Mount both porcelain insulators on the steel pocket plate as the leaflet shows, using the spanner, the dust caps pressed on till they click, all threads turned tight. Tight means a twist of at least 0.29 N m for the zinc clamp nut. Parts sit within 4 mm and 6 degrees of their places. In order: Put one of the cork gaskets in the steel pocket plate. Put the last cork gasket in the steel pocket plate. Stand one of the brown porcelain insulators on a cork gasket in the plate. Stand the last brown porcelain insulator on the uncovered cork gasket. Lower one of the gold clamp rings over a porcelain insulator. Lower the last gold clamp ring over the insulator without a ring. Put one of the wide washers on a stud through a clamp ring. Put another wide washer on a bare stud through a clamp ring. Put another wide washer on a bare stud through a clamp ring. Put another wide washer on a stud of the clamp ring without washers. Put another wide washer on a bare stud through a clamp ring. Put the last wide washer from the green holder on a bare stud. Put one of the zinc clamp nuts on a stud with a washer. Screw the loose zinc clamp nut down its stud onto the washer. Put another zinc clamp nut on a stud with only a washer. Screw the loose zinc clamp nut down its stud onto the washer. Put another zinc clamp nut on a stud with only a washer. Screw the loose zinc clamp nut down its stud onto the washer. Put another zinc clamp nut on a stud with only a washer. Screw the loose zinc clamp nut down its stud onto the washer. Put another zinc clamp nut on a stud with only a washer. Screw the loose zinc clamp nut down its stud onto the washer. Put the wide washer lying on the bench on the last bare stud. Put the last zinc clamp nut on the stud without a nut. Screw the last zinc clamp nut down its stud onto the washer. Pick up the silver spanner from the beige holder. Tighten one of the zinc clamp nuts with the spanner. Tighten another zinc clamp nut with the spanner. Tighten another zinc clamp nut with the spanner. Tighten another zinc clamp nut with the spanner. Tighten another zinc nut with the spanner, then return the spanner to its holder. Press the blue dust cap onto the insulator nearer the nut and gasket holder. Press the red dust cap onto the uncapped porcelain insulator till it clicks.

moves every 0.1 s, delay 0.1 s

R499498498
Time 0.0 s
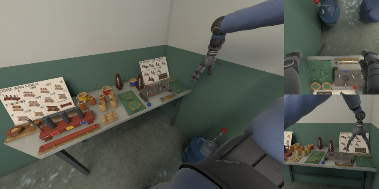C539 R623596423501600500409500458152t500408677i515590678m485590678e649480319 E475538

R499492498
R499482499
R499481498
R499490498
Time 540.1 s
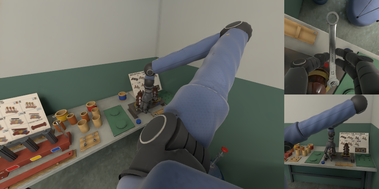C533 R508641403493599492435490425011t500485675i515517677m485520677e605504375 E432532

R491498487500517501500
R490498488500517500500e501509504
R489499489499518500500e500509505
R488499489500518500500e499508505
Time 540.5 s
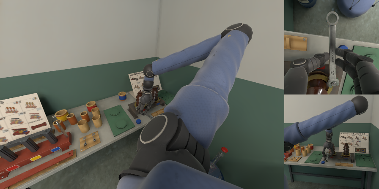C533 R504641398491599494417489445011t500485675i515517677m485520677e606507376 E432532

R488498490500517500500
R487498491500517500500
R487499492500518500500
R486499493499518500500
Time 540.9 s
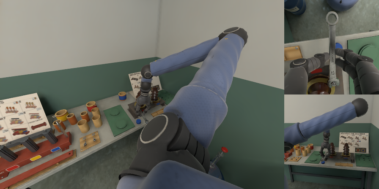C533 R498641394490599497404489474011t500485675i515517677m485520677e604509379 E432532

R486498494499517500500
R486498494500517500500
R485499495500518500500
R485499497500518500500
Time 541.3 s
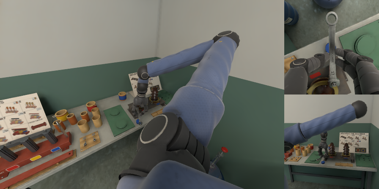C533 R491640392489599500401489501011t500485675i515517677m485520677e601513384 E432532

R485499498500518500500
R485498499500518500500
R485498500500517500500
R486499501500517500500e488515513
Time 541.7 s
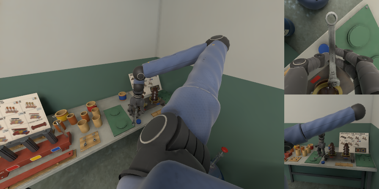C533 R486640392490599502404489524011t500485675i515517677m485520677e595518390 E432532

R486499501500518499500e488517515
R486498502500518500500
R487498503500517500500
R492498502500510500500
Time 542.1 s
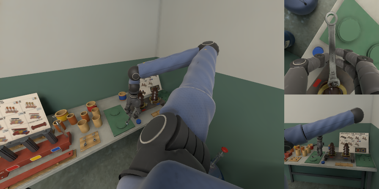C533 R479640393491599505414489550011t500485675i515517677m485520677e590525396 E432532

hold
hold
hold
hold
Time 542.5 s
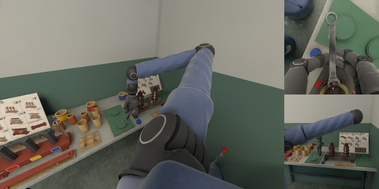C533 R478640394491599505417489554011t500485675i515517677m485520677e589525397 E432532

R500499498500501500500
R500499499500502500500
R498498500500504500500
R496498500500505499500
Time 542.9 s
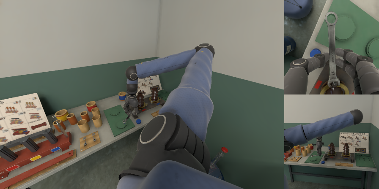C533 R477641394491599506418490557011t500485675i515517677m485520677e588526397 E432532

R496498501500506499500e494500504
R496498501500506500500e496494501
R496498501500506500500e495493501
R497498501500506500500e494495501
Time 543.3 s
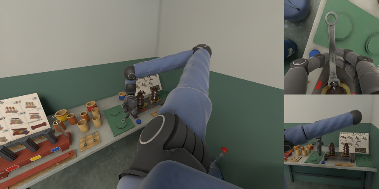C533 R476641395492600506423490562011t500485675i515517677m485520677e585526399 E432532

R496498501500506500500e494493501
R496498501500506500500e494494501
R497498501500506500500e495495501
R497498501500505500500e495494501
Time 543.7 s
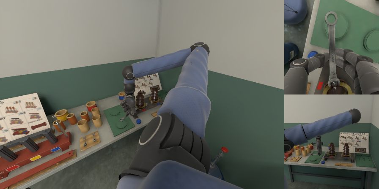C533 R474641396494600507429491570011t500485675i515517677m485520677e582524400 E432532

R497498501500505500500e494494501
R496498501500506500500e494494501
R496498502500506500500e494494501
R497498502500506500500e495497501
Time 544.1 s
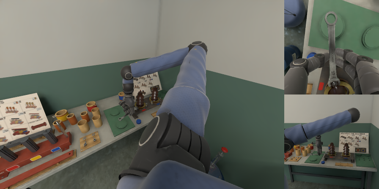C533 R472641397494600507434491575011t500485675i515517677m485520677e579522401 E432532

R497498502500506500500
R497498502500506500500e496499501
R497498502500506500500t500524488i500477489m500480492e495496501
R497498502500505500500e495493500
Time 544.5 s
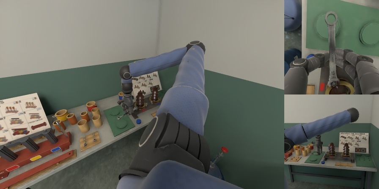C533 R471641399495600507442492581011t500485675i515517677m485520677e577522402 E432532

R497498502500505500500e494493500
R497498502500506500500e494493500
R497498502499506500500e494492500
R497498502499506500500e494492500
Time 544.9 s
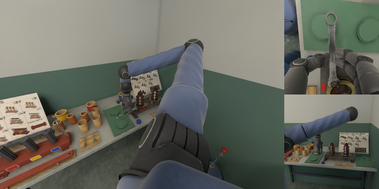C533 R469641400496600507449493586011t500484676i515517677m485520677e574519403 E432532

R498498502500506500500e495491499
R498497502500505500500
R498498502500505500500
R498498502500505500500
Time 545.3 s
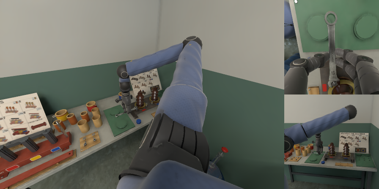C533 R468640402497600506456493590011t500484676i515517677m485520677e572518403 E432532

hold
hold
hold
hold
hold
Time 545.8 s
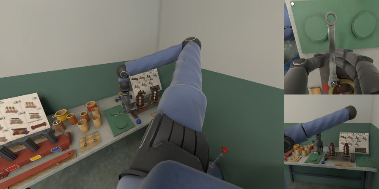C533 R468640402498600506458493591011t500484676i515517677m485520677e572518403 E432532

R501498498
hold
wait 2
R500499496502499501500
R499499493503498502500
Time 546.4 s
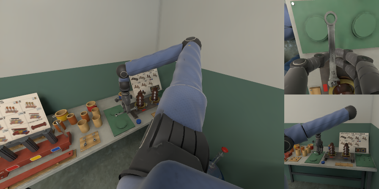C533 R468641401497600508457491590011t500484676i515517677m485520677e572518403 E432532

R495498489
R493497485501497501500
R504498478500484500500
R519498473500469500500e517471482
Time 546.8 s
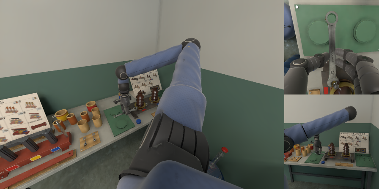C533 R468640395495599509447490584011t500484676i515517677m485520677e572518403 E432532

R531497474500462501500e527460471
R537497478500459501500e532459465
R539498486500460501500
R538498493499463500500
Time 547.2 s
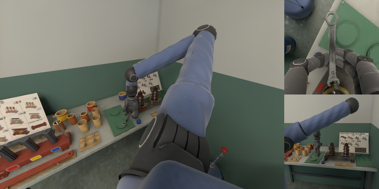C533 R482641387490599505409489539011t500484676i515517677m485520677e584501390 E432532

R537497498499464500500
R536497503500465500500
R535497507500466500500
R534498512500465500500
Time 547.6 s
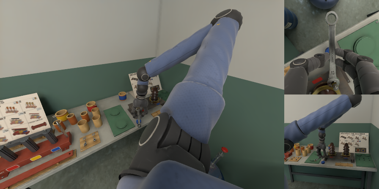C533 R500640389490599498403490479011t500484676i515517677m485520677e595491376 E432532

R531498515500466500500
R529498520500465500500
R527498525500464500500
R523498526500466500500
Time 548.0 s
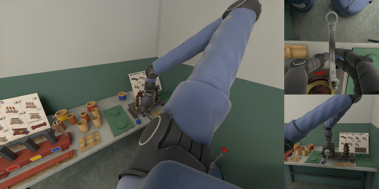C533 R512641399492599492428489432011t500484676i515517677m485520677e598486369 E432532

R517498521501473500500
R511498513501482499500
R505498506
R501498501501498500500
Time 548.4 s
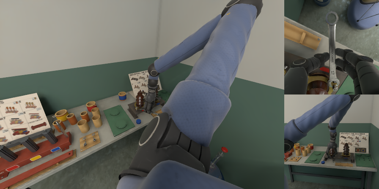C533 R516640404494599491444489418011t500484676i515517677m485520677e596483369 E432532

hold
R500498499
hold
hold
R499499499
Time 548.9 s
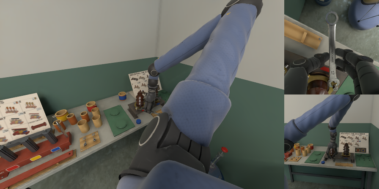C533 R516640404494599491445489417011t500484676i515517677m485520677e596483369 E432532

hold
hold
hold
R498498500
R496497501
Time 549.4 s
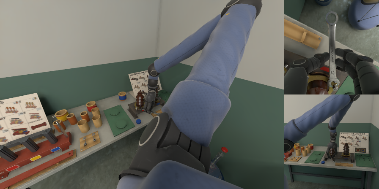C533 R516641404494599491445489417011t500484676i515517677m485520677e595484370 E432532

R495497501
R496498500
R496498500
R496498500
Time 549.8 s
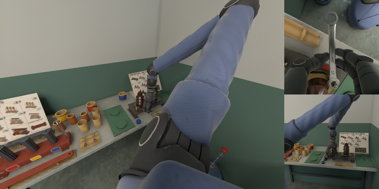C533 R514640405494599491445489417011t500484676i515517677m485520677e595484371 E432532

R497498500
R496498500
R495498499
R495499499
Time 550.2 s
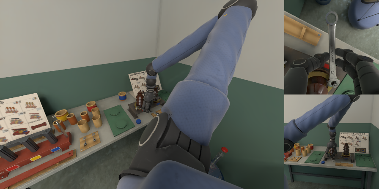C533 R512640405494599491445489417011t500484676i515517677m485520677e594485372 E432532

R494499500
R495498500
R497498500
hold
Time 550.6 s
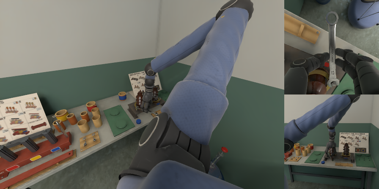C533 R510640405494599491445489417011t500484676i515517677m485520677e593486373 E432532

hold
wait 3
R501498498
hold
hold
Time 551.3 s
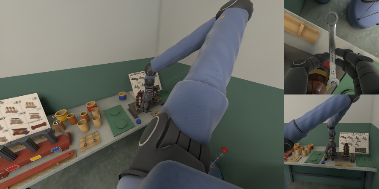C533 R510640405494599491445489417011t500484676i515517677m485520677e593486373 E432532

R500498499
R500498498500501500500
R499498496500503499500
R498498494500505499500
R498498494500506500500
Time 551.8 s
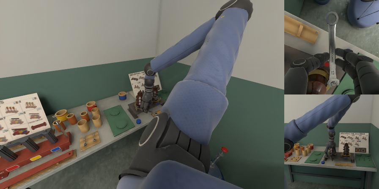C533 R510640404494599492440490421011t500484676i515517677m485519677e593486373 E432532

R498498494500506500500
R498498495500506500500
R498498495501505500500
R498498495501505500500
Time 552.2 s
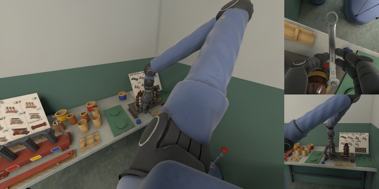C533 R509640403494600493434490425011t500484676i515517677m485520677e594486373 E432532

R497498495500506500500
R497499494500506500500
R497499495500505500500
R497498495500505500500
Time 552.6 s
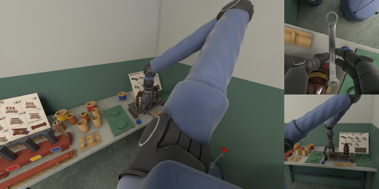C533 R507640401493600494427491432011t500484676i515517677m485520677e594487373 E432532

R497498495500506500500
R497498495501506500500
R497498495501505500500
R497498495500505499500
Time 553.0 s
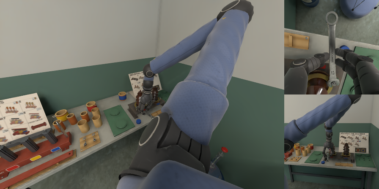C533 R506640399493600495421491439011t500484676i515517677m485520677e595487373 E432532

R497498496500505499500
R496498496500506500500
R496498495500506500500
R497499495500505500500
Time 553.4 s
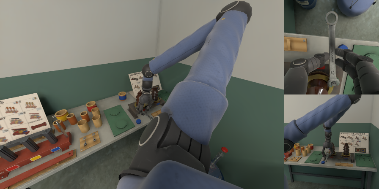C533 R504640398493600496416492446011t500484676i515517677m485520677e594488374 E432532

R497499496500505500500
R496498496500506500500
R496498496501506500500
R496498496501505500500
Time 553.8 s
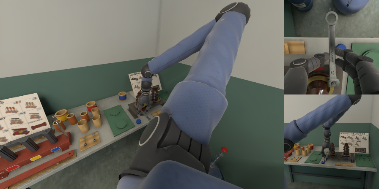C533 R503640396493600497412492453011t500484676i515517677m485520677e594489375 E432532

R496498496500505499500
R496498496500506499500
R496499496500506500500
R496499497500506500500
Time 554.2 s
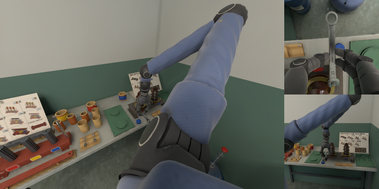C533 R501640395494600497408493461011t500484676i515517677m485520677e593490376 E432532

R496498497500506500500
R496498496500505500500
R496498496500505499500
R496499497500506499500
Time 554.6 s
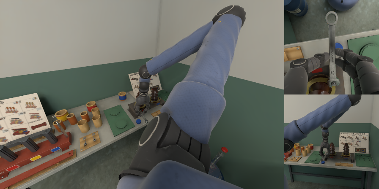C533 R499640394494600498405494468011t500484676i515517677m485520677e592490378 E432532

R496499497500506500500
R496498497500505500500
R496498497501506500500
R496498497501506500500
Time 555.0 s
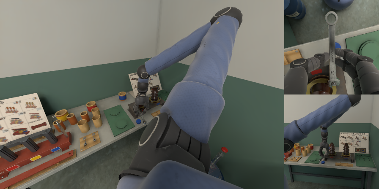C533 R497640393494600499403494477011t500484676i515517677m485520677e591492379 E432532

R496498497500506500500
R495498497500506500500
R495498497500506500500
R496499498500506500500
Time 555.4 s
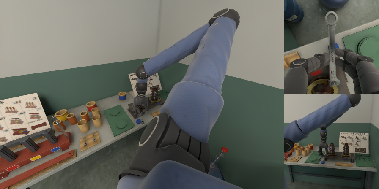C533 R495640392494600499401494485011t500484676i515517677m485520677e590493381 E432532

R496499498500505500500
R496498498500505500500
R496498498500506500500
R495498498500506500500
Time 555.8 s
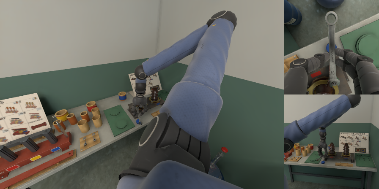C533 R493640392494600500400494495011t500484676i515517677m485520677e589494382 E432532

R495498498500506500500
R496498498500506500500
R496499498500506500500
R496499498500506500500
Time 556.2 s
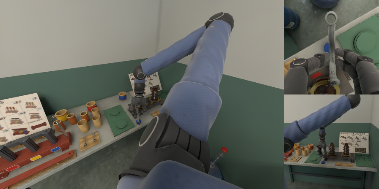C533 R491640392494600500400494504011t500484676i515517677m485520677e588495384 E432532

R495498498500506500500
R495498498500505500500
R496499499500505500500
R496498499500506500500
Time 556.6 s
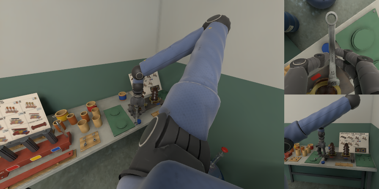C533 R489640391494600501401494512011t500484676i515517677m485520677e587497386 E432532

R496498499500506500500
R495498499500506500500
R495498499500506500500
R496499499500506500500
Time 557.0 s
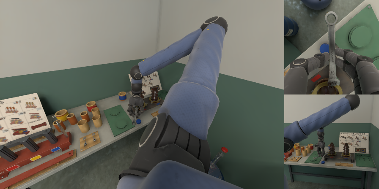C533 R487640392494600501402494521011t500484676i515517677m485520677e585498387 E432532

R496499499500506500500
R496498499501506500500
R496498499501506500500
R496498500500505500500
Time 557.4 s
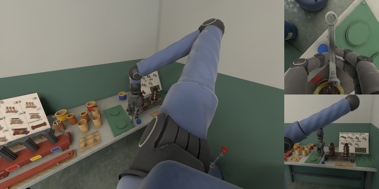C533 R485640392494600502404494528011t500484676i515517677m485520677e584500389 E432532

R497498500500504500500
hold
hold
hold
R499498499500502500500
